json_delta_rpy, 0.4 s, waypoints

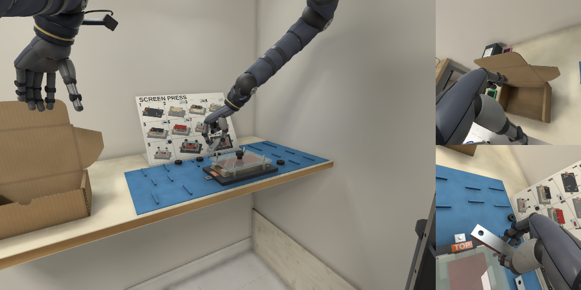R 414 -349 103, 0 0 -100, 98 20 0, 19, tips 15 30 124, 24 64 125, 6 64 125, -10 42 56, -22 42 51. L 595 30 267, 0 0 -100, -100 0 0, 96, tips 15 12 123, 21 -106 124, 4 -106 125, -13 -107 122, -28 -104 102. Camera 82 308 301, 43 -86 -27, -90 -44 -3

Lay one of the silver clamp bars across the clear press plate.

{"right": {"position": {"x": -31.0, "y": 18.3, "z": 0.0}, "rotation": {"roll": 0.0, "pitch": 0.2, "yaw": 25.2}, "grip": 0.04, "thumb": {"thumb_x": 1.8, "thumb_y": 21.1, "thumb_z": -6.7}, "index": {"index_x": -1.5, "index_y": -10.6, "index_z": -2.8}, "middle": {"middle_x": -0.2, "middle_y": -10.0, "middle_z": -4.0}, "ring": {"ring_x": 0.4, "ring_y": -1.2, "ring_z": 1.0}, "little": {"little_x": 0.9, "little_y": -1.3, "little_z": 1.0}}, "left": {"position": {"x": -0.2, "y": -0.4, "z": 0.0}, "rotation": {"roll": 0.0, "pitch": 0.0, "yaw": -0.1}}}
